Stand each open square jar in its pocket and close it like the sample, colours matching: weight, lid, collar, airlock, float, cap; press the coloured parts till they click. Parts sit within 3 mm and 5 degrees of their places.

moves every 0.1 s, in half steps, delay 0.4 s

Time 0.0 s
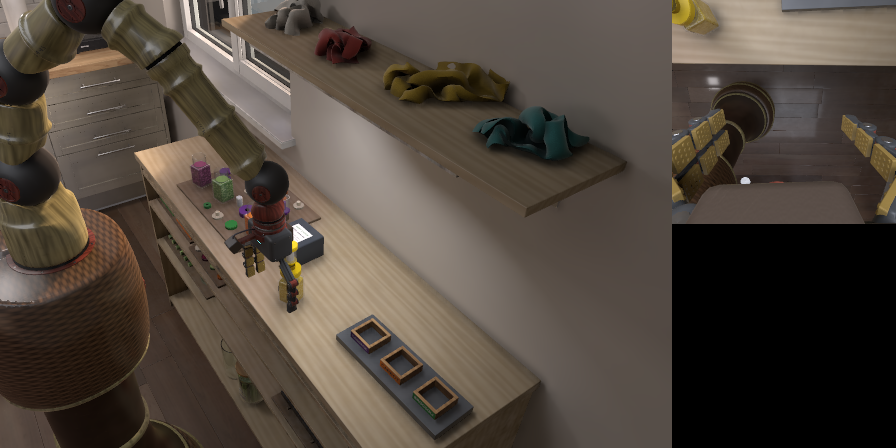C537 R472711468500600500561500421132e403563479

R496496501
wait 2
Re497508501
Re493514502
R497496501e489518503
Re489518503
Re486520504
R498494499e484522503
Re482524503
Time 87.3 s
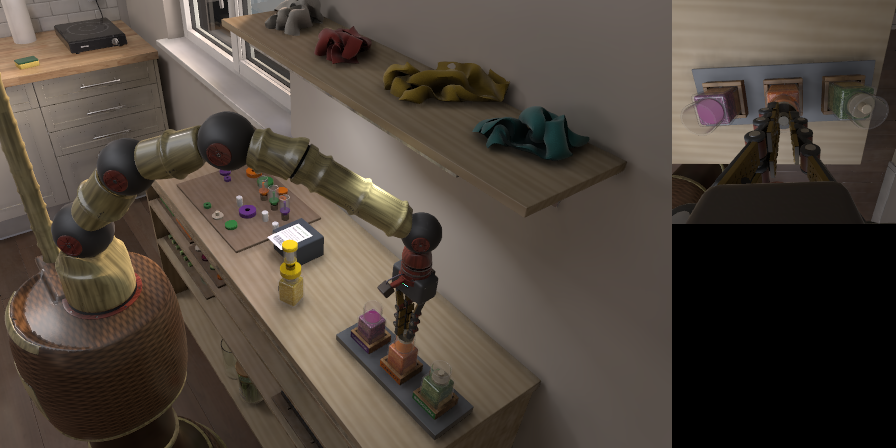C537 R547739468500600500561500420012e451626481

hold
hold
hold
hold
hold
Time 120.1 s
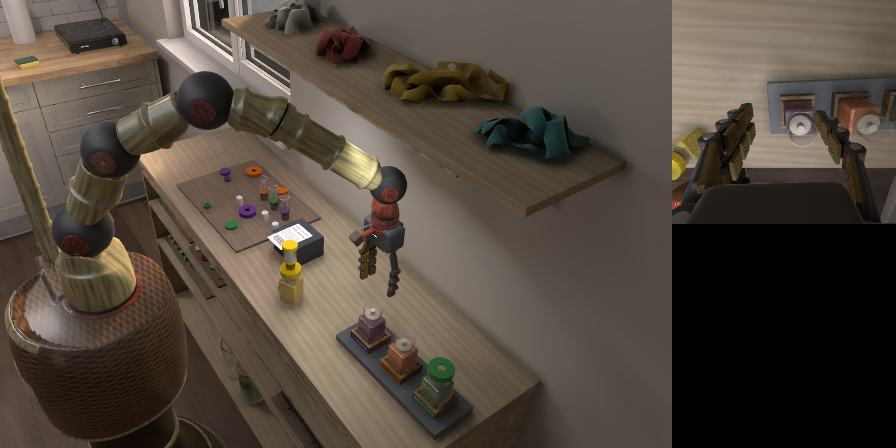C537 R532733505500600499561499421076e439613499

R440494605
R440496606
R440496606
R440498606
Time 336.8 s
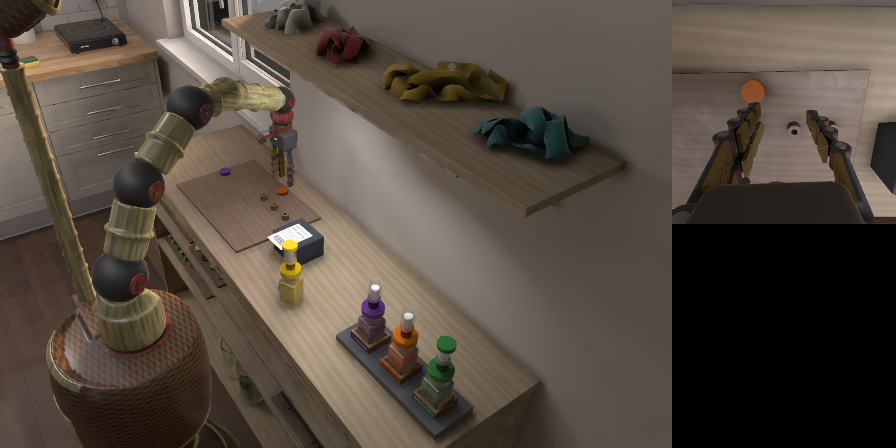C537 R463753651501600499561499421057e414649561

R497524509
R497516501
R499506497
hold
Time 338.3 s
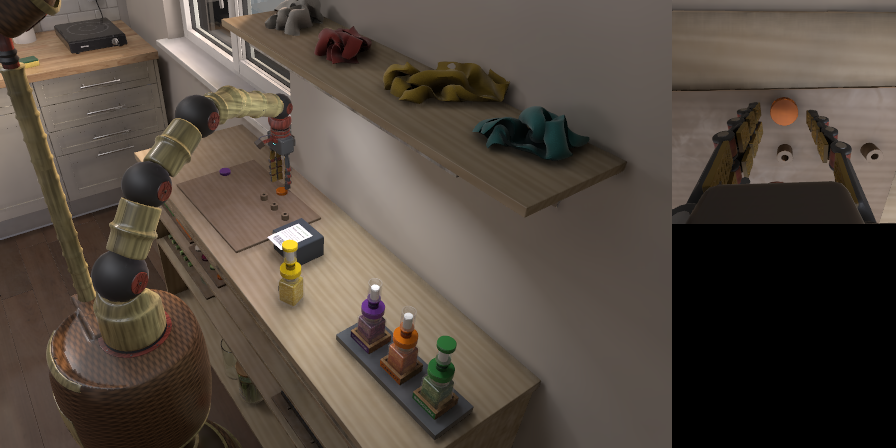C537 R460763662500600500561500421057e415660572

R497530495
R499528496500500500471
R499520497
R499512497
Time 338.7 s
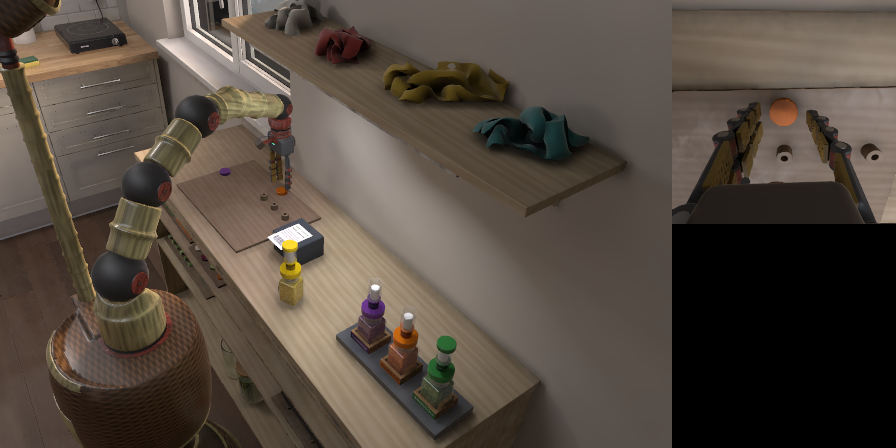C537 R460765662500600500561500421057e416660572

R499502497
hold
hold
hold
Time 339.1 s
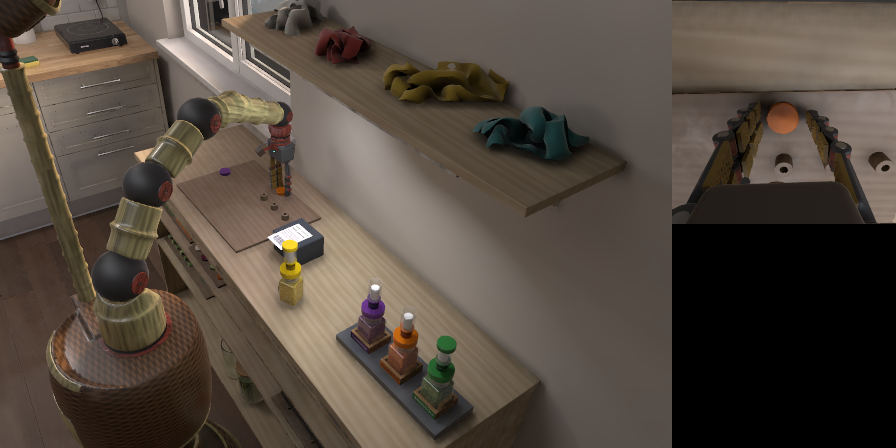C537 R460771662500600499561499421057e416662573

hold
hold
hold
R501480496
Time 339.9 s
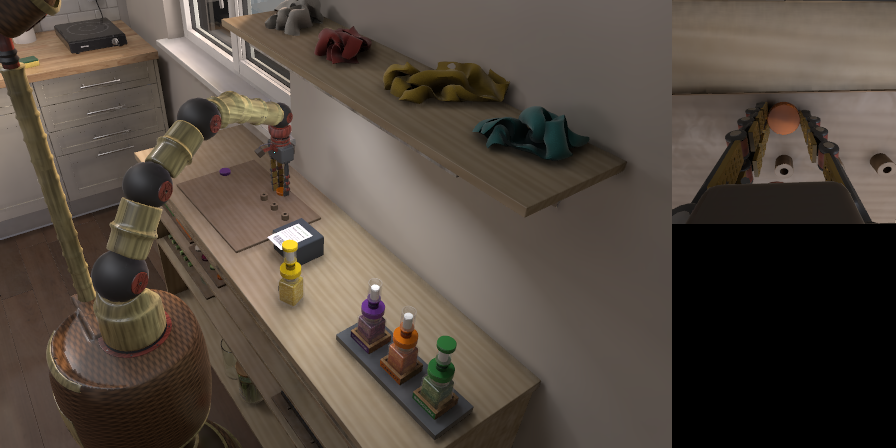C537 R460771661500600499561499421039e416662573

R526442454
R532450441
R539454433
R542460423500500500500
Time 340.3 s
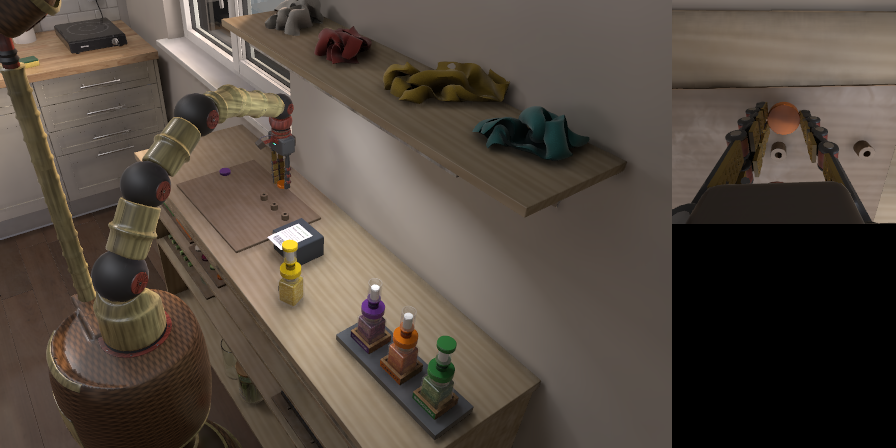C537 R461761659500600500561500421039e416658570

R548464417
R552472408
R557474403
R559476399
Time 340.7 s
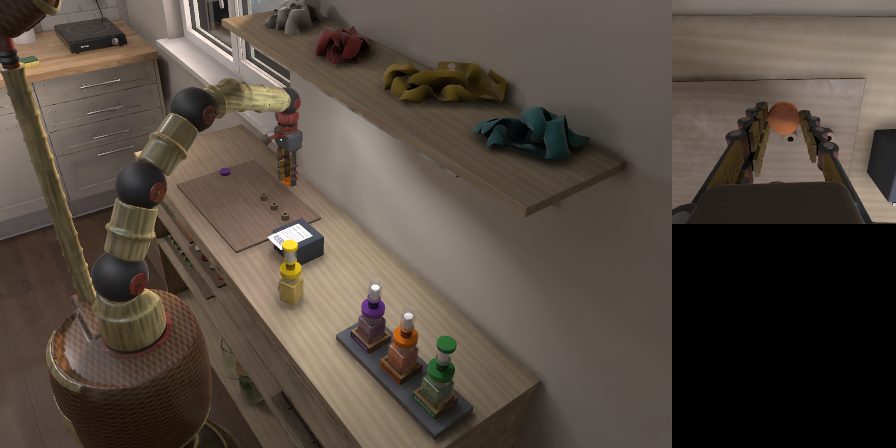C537 R468751647500600500561500421039e416650562

R559476397
R560476395
R560476395
R562476396
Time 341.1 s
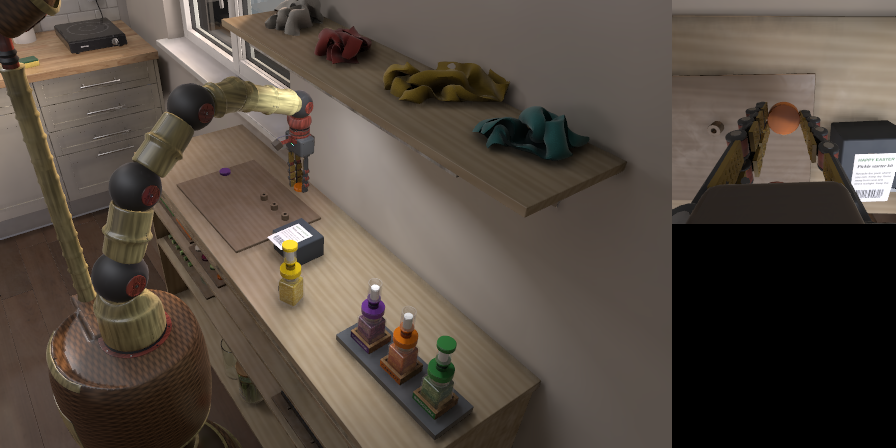C537 R479746629500600501561501421039e418643550

R559478397
R561476398
R559476397
R560476395
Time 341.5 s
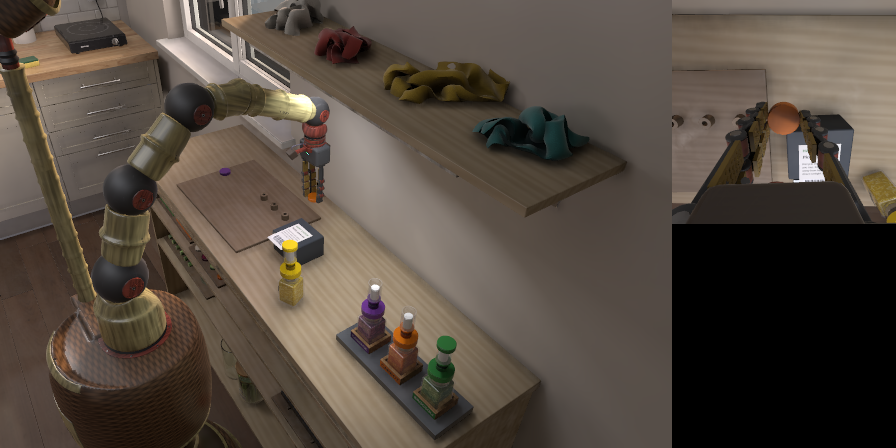C537 R491742608500600501561501421039e420638539

R560476395
R560478395
R561476398
R561476398
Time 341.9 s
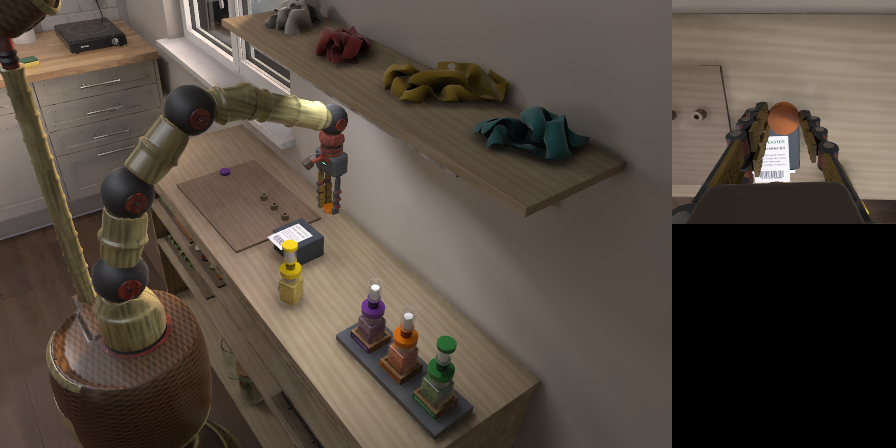C537 R504738588500600501561501421039e423635529

R561476398
R559478397
R559478397
R557476397
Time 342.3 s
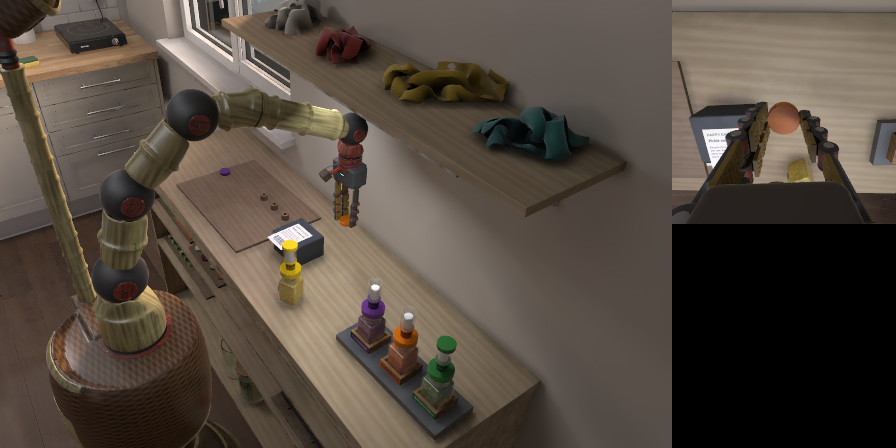C537 R516734567500600501561501421039e426634521

R553476395
R550476394
R546478393
R541478394
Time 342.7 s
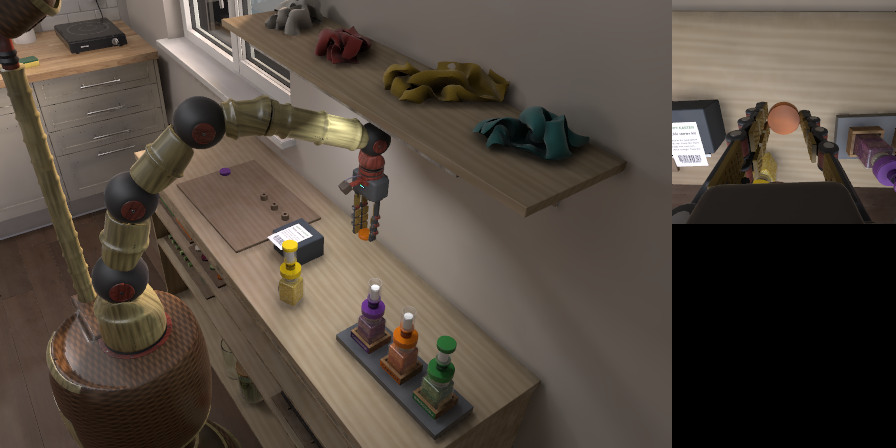C537 R529730546499600500561501421039e431634514

R538476392
R532476390
R526478389
R522476389
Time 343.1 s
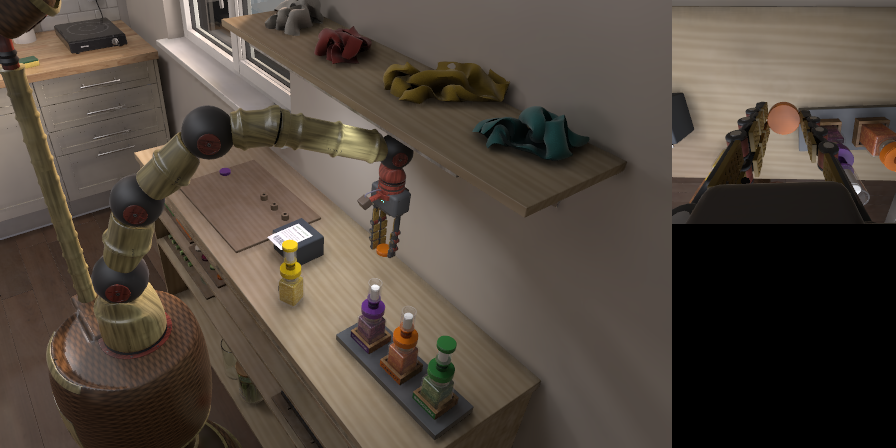C537 R539726525499600500561501421039e437636507

R517478392
R512478399
R508482406
R504482417
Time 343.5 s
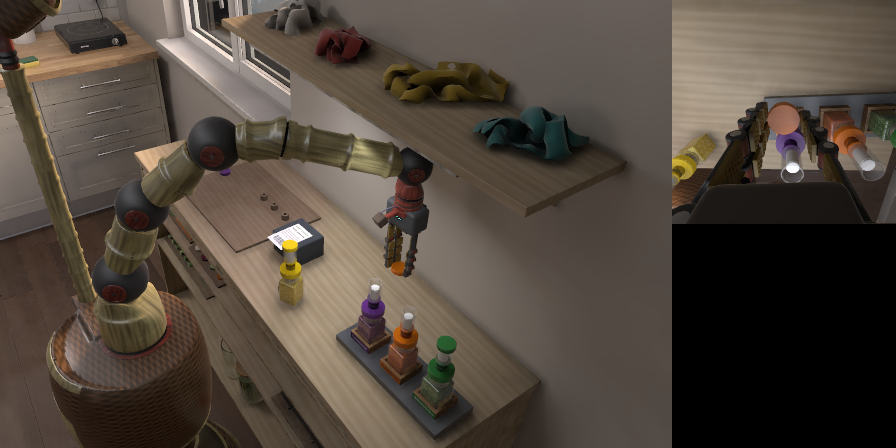C537 R546722502499600500561501421039e442638498

R500486429
R499488445
R497490457
R497490470
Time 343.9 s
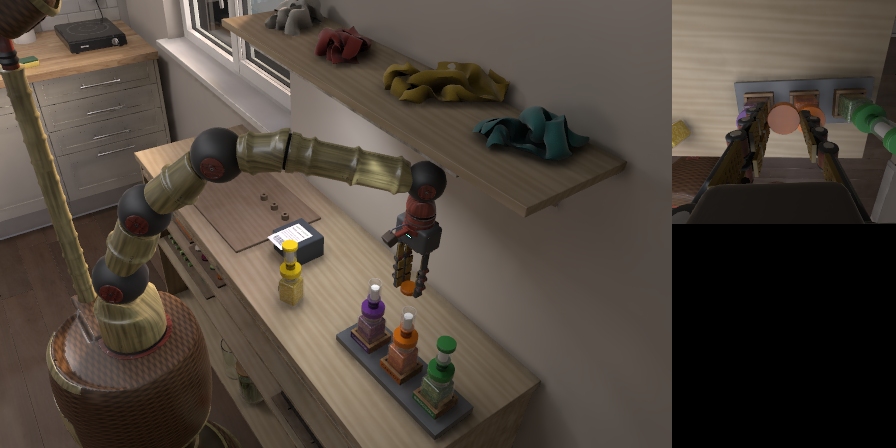C537 R549718482499600500561501421039e444639490

R498492480
R499494491
hold
hold
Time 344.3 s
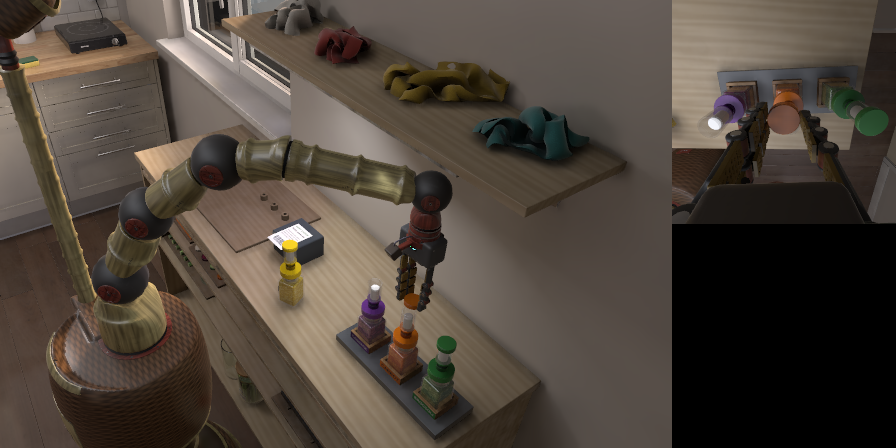C537 R550717471499600500561500421039e446641485

R496496501
R496496501501500498500
hold
hold
hold
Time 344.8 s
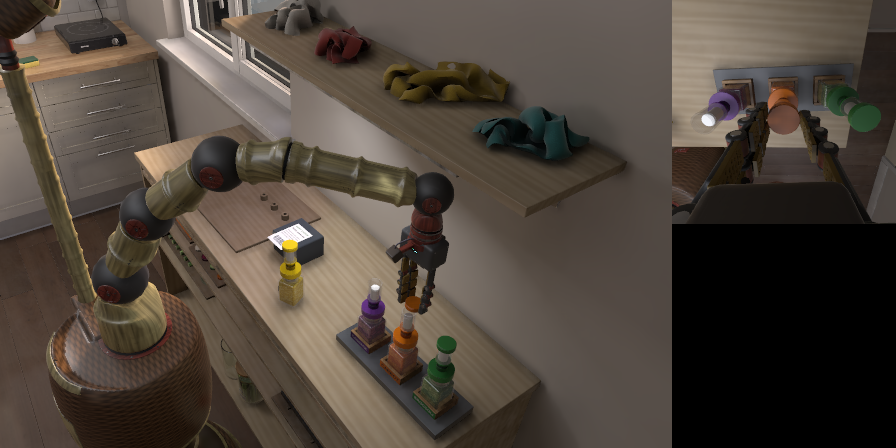C537 R550716469499600500561500421039e446641484

hold
hold
R495496503
R492496504
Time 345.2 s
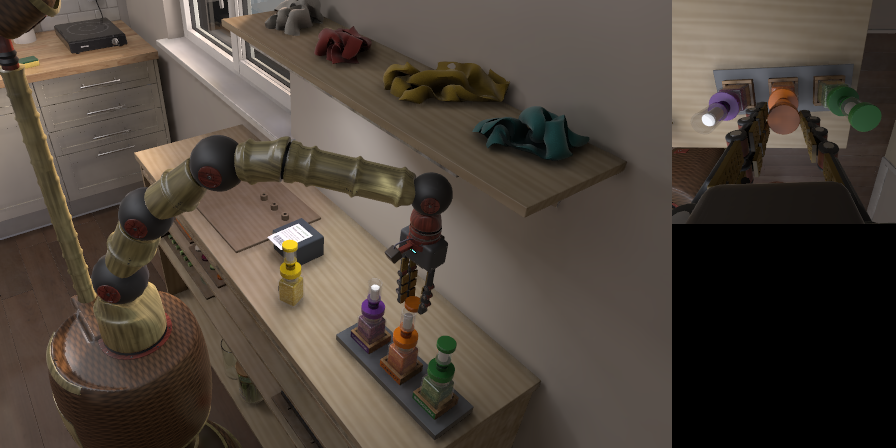C537 R550716469500600500561500421039e445640484

hold
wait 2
R494498498
R491498495
R489500494
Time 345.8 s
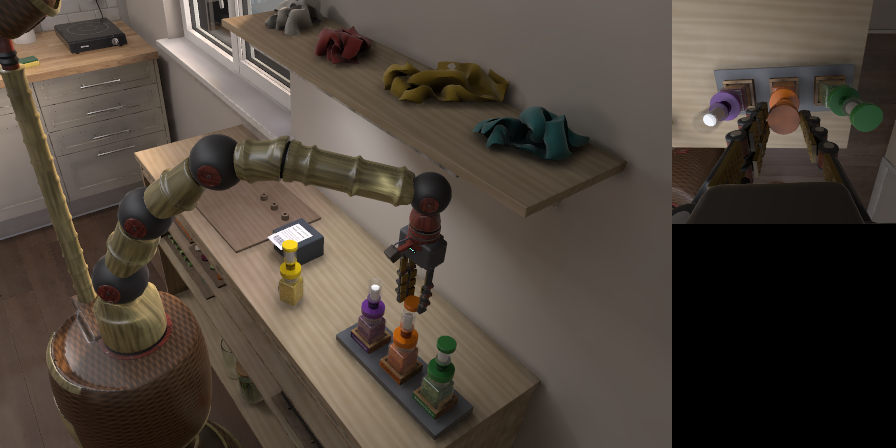C537 R549716469500600500561500421039e445640485

R489500494
R491504495
R493504496
R496506499
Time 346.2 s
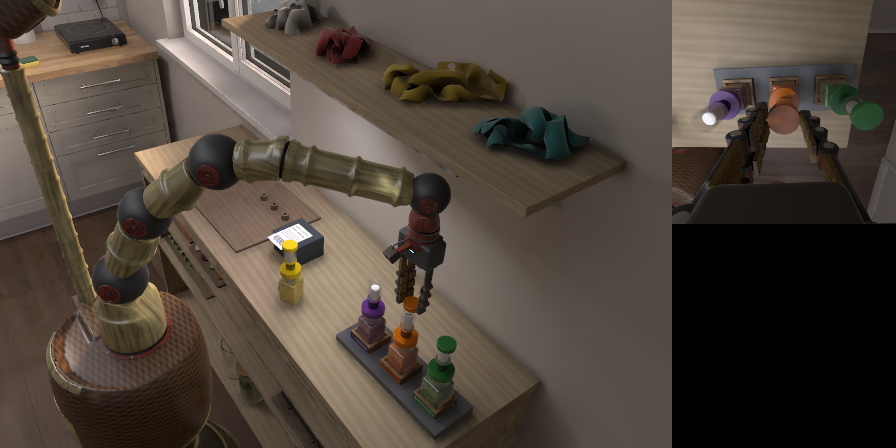C537 R549716469500600500561500421039e444640484

R497506501
R497506501
R496506501
hold
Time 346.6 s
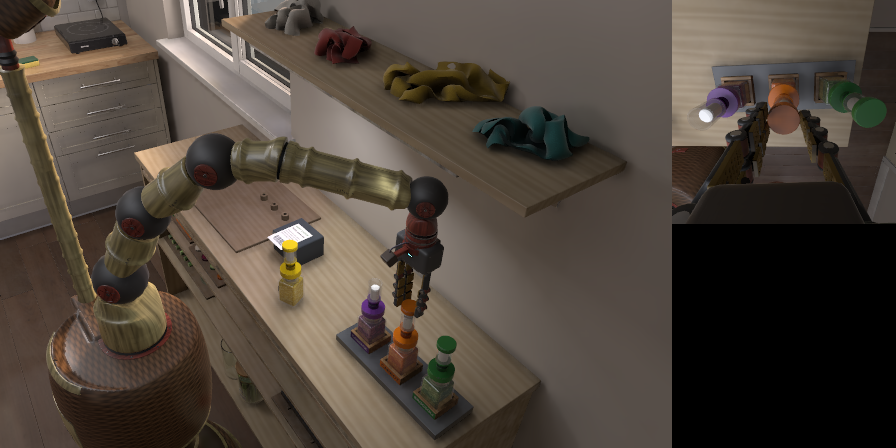C537 R548718468500600500561500421039e444639484

hold
hold
R497492501
R497482501
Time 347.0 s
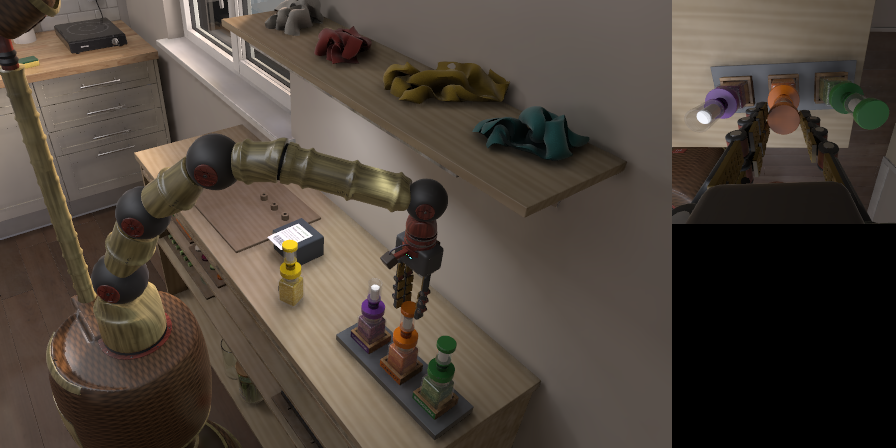C537 R548719468500600500561500421039e444640484

R499476504
R502476507
R503484509
R506490508
hold
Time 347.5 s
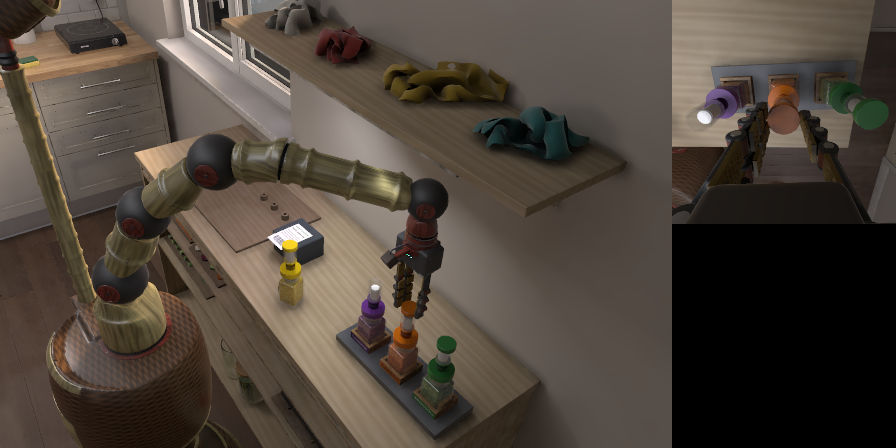C537 R548718468500600500561500421039e444640484

hold
R496496501
R496500501
hold
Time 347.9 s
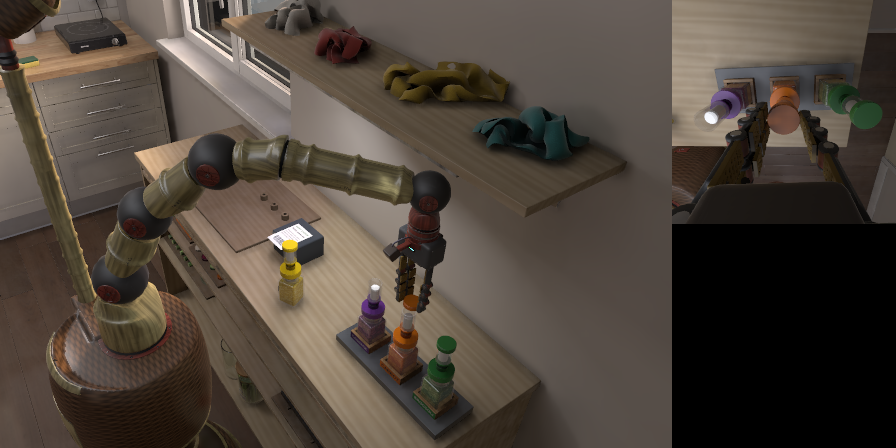C537 R549715469500600500561500421039e445640485

R498500499
hold
hold
R496496501
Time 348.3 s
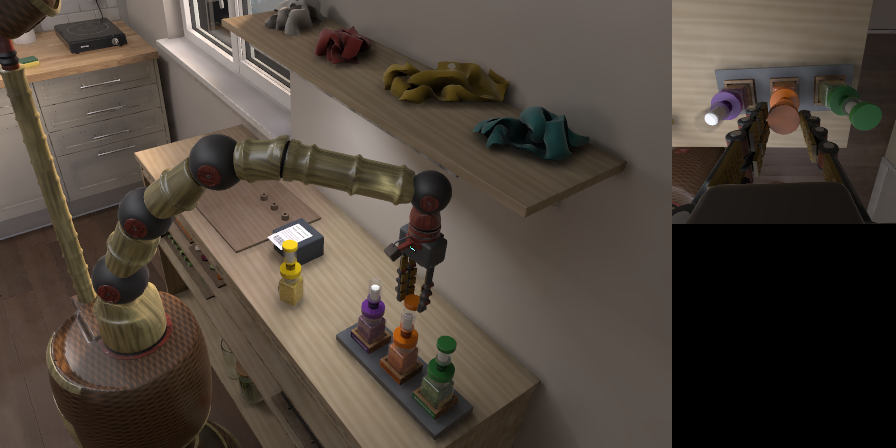C537 R549715470500600500561500421039e445640485

hold
hold
R494498498
R491500495
R487500494
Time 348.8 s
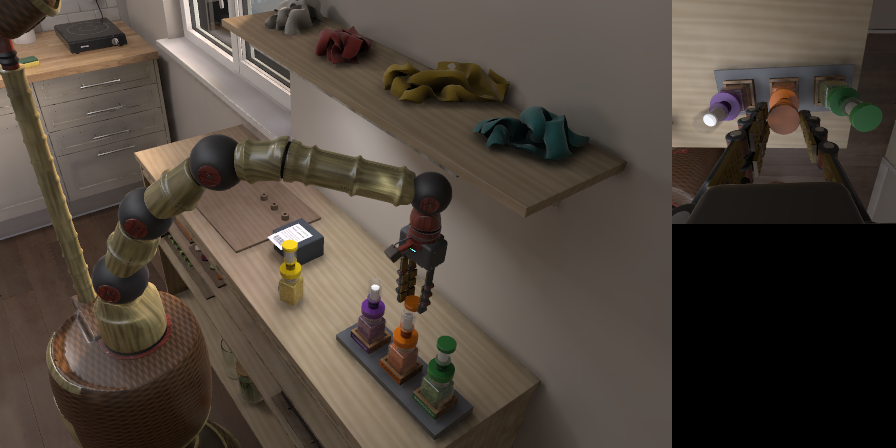C537 R549716469500600500561500421039e445640485

R487500496
R489502496
R492504497
R494506498
R496506499
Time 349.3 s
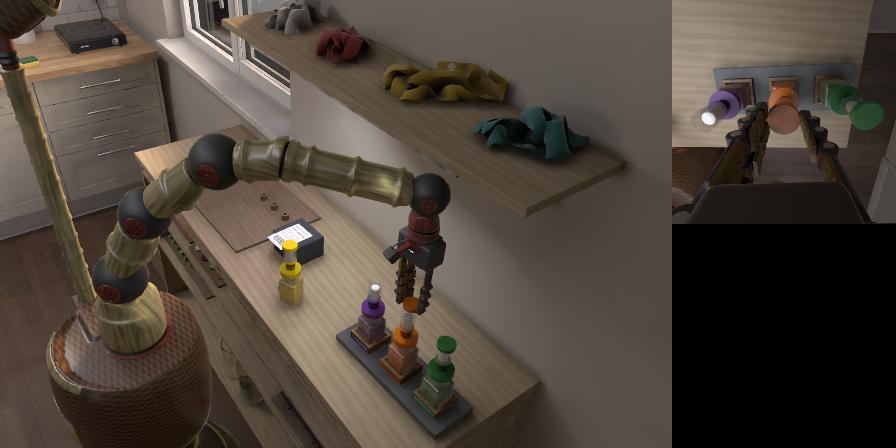C537 R549717469500600500561500421039e444640484

R496506501
R497506501
hold
hold
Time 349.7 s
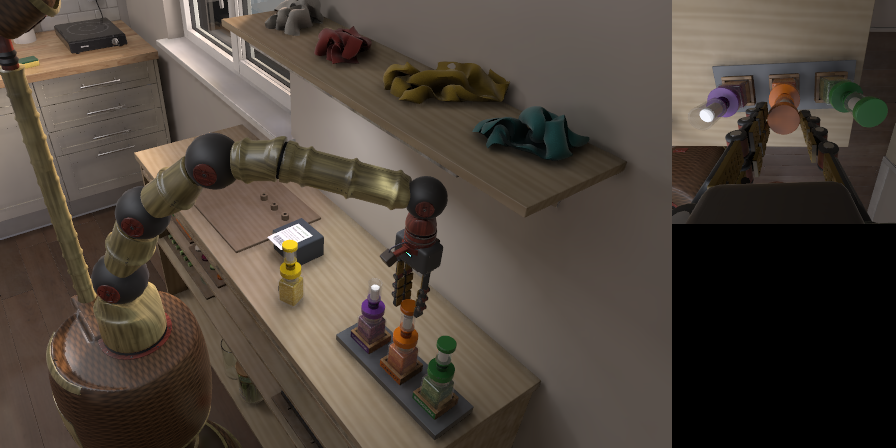C537 R547718468500600500561500421039e443639484

R496496501
hold
hold
R498498499
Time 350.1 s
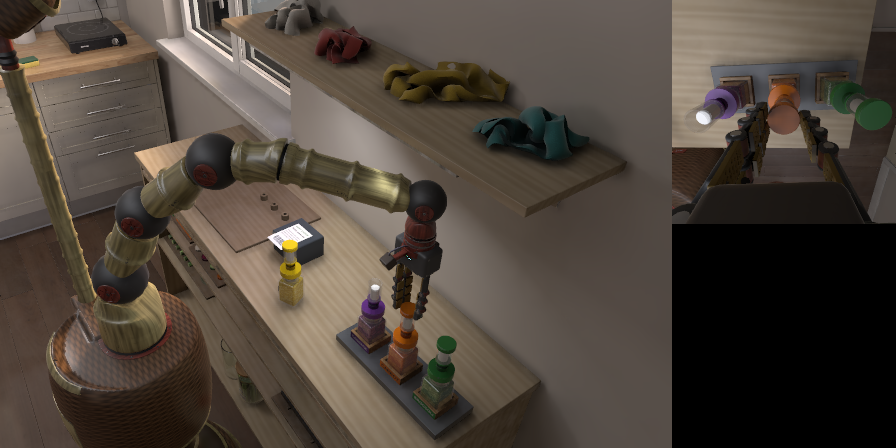C537 R547720468500600500561500421039e444640484

R498502499
R497506501
R496508501
R496508501
R496512501
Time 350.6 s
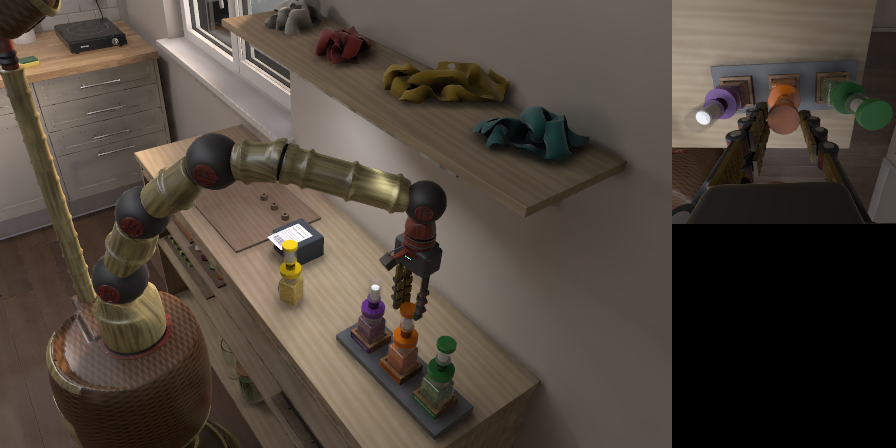C537 R547720468500600500561500421039e444639484

R496516501
R496520501
R496524501
R497528501
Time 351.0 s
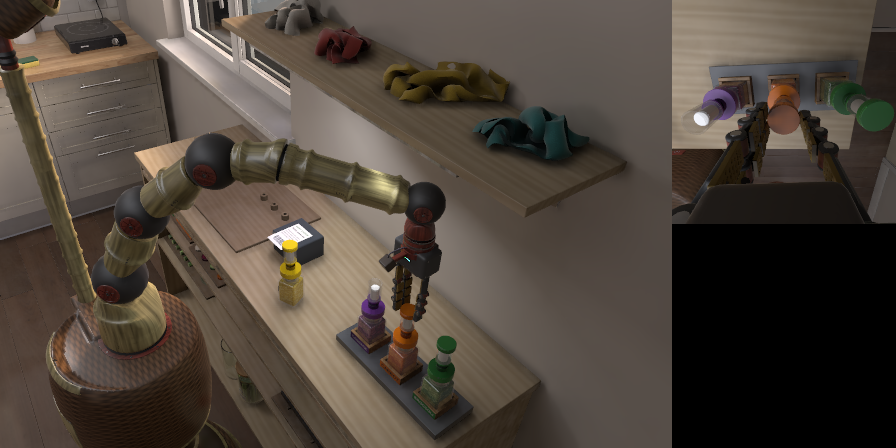C537 R547721468501600500561499421039e444640484

R496530501
R496530501
hold
hold
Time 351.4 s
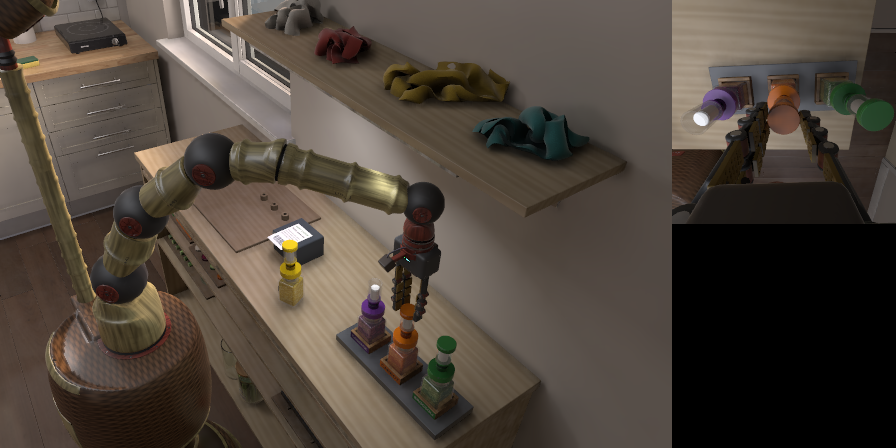C537 R547721468501600500561499421039e444640484

R496518501
R496506501
R496500501
R496496501501500503514
hold
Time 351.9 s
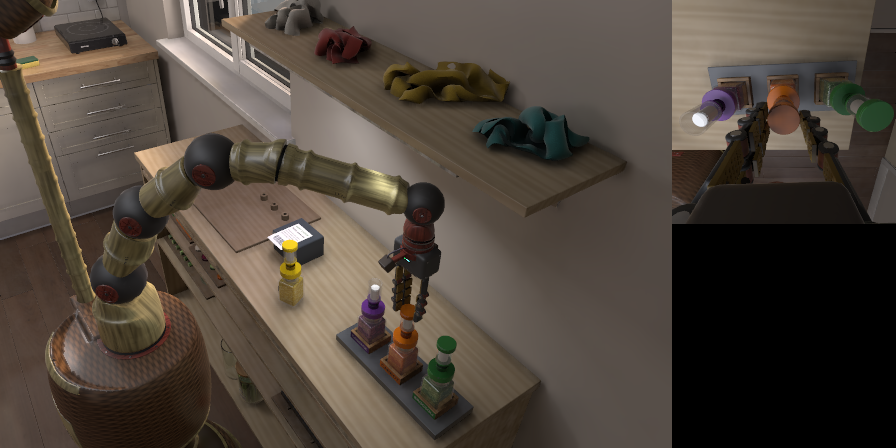C537 R547721468501600500561499421039e444640484

hold
hold
R496494501
hold
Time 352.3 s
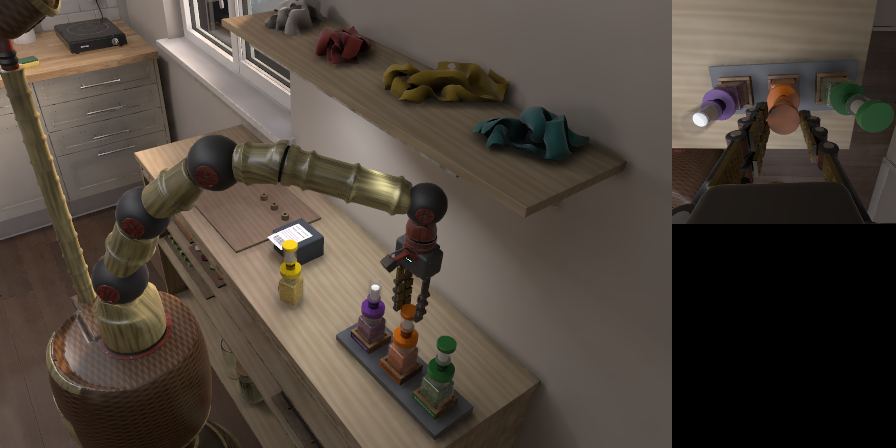C537 R548721468500600500561500421039e444640484

R496494501
R496484501
R495472503501500498504
R490470511
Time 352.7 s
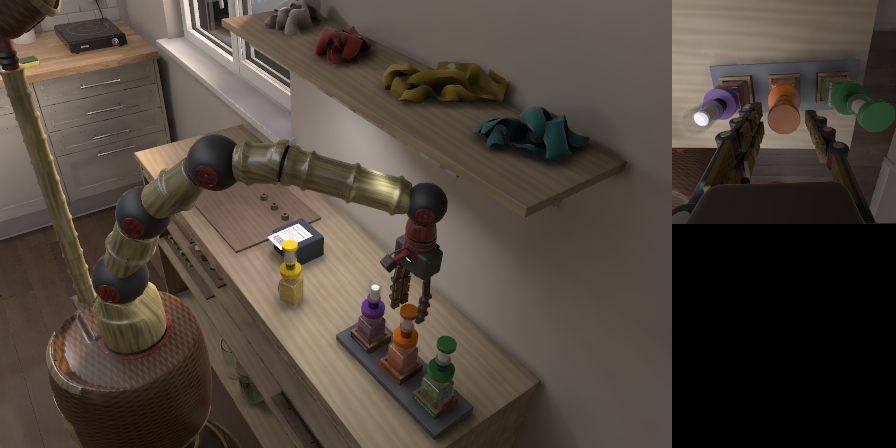C537 R547721468500600500561500421053e444640484

R482476523
R469484544
R458488562
R446492579
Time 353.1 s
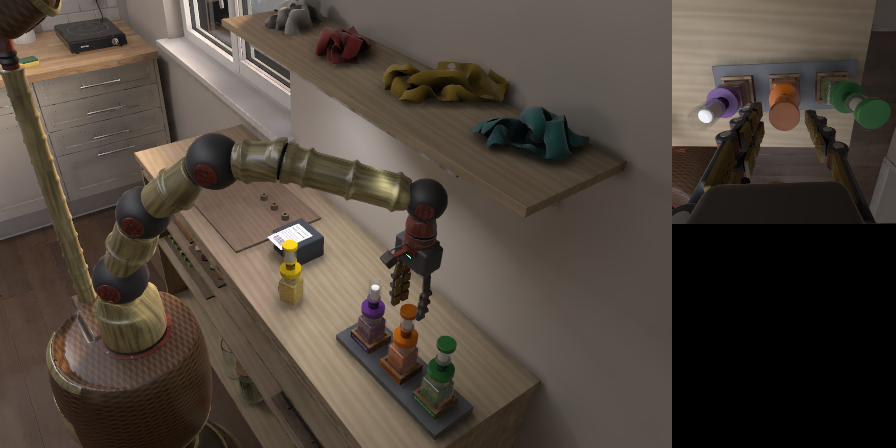C537 R547718468500600500561500421053e443639484

R441494588
R438498593
R438498591
R438500591
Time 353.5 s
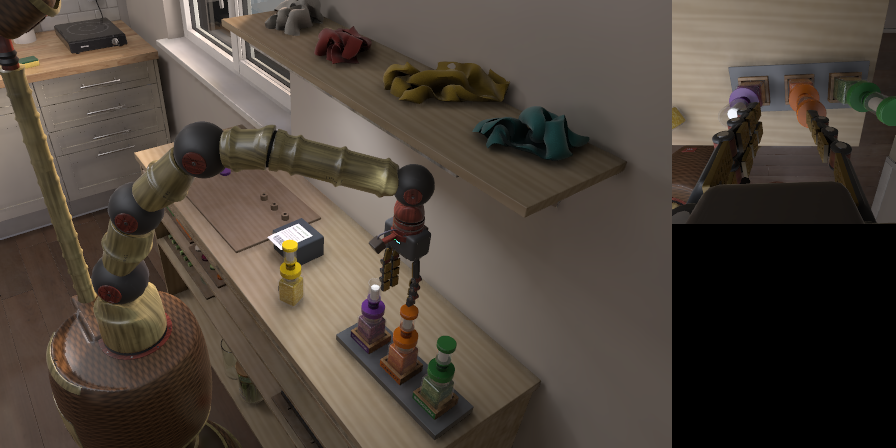C537 R541716478500600500561500421057e438635488

R440500592
R438500593
R437500595501500503500
R437500595
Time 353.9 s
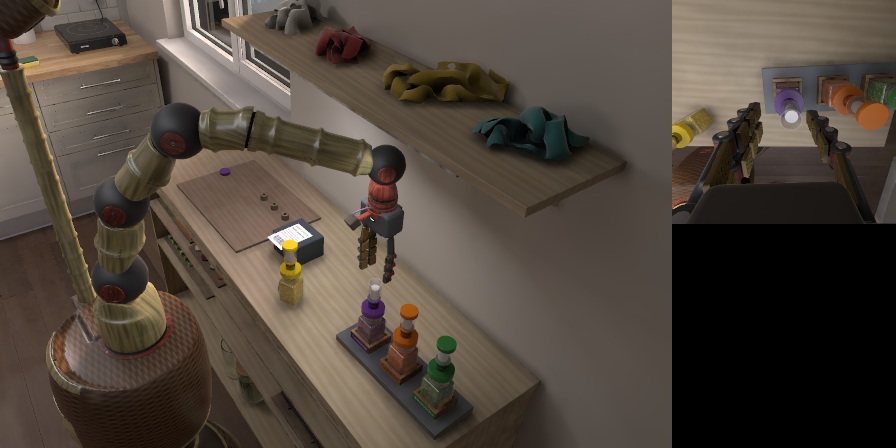C537 R529716496501600500561499421057e426629494

R437500595
R436500597
R434500598
R434502598
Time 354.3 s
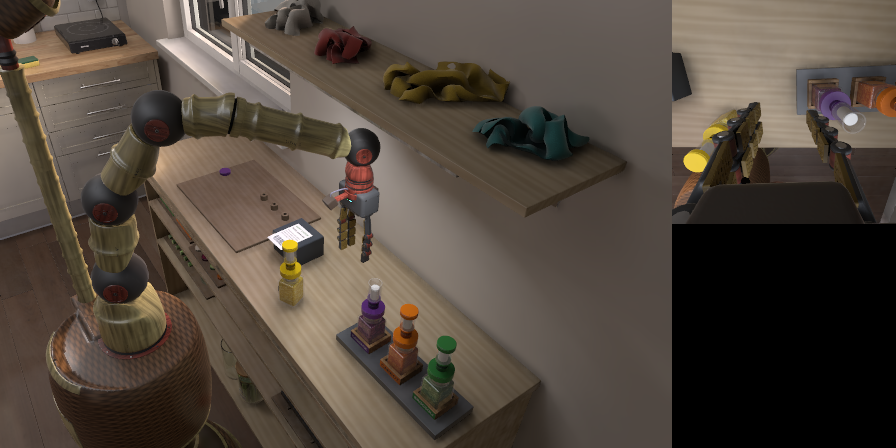C537 R517716515500600500561499421057e416625500

R434500598
R435500601
R435500601
R433504600
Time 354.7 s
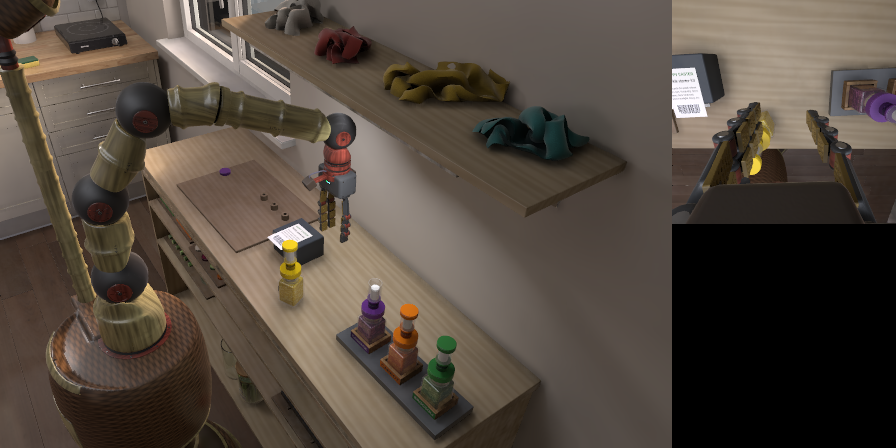C537 R504717535500600500561499421057e408623504

R433504600
R433506600
R435508601
R436510599
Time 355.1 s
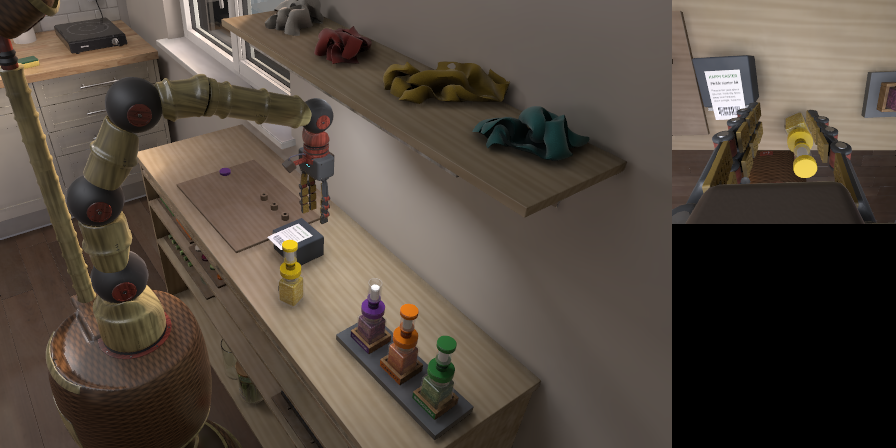C537 R492718556501600499561499421057e402622507

R438510599
R436512599
R436516599501500503500
R436516599
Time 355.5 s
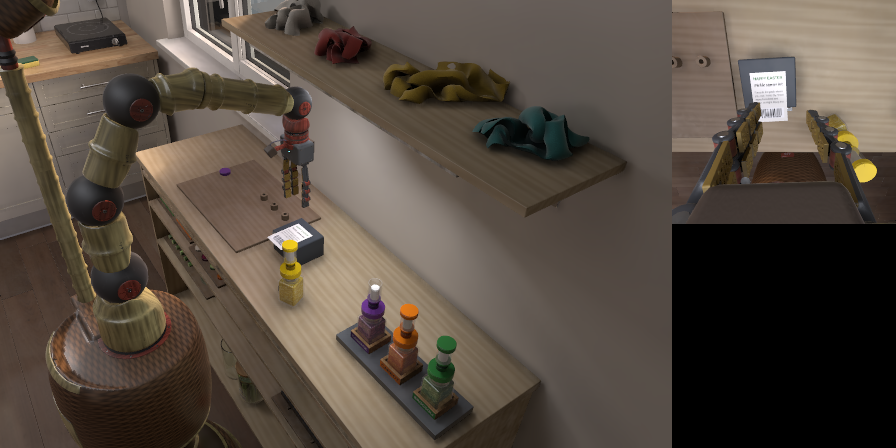C537 R478720576501600499561499421057e399622512

R438518598
R438518598
R436522597
R436520599
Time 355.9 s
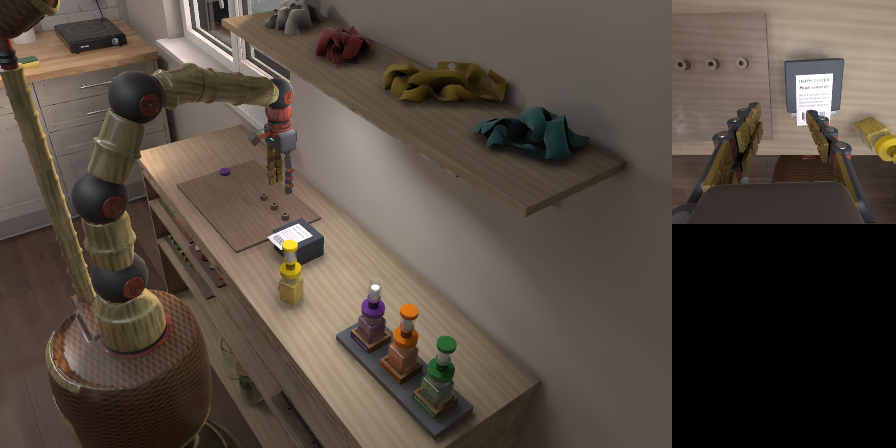C537 R465723597500600499561499421057e399624519

R438520599
R438520598
R438522598
R436520597
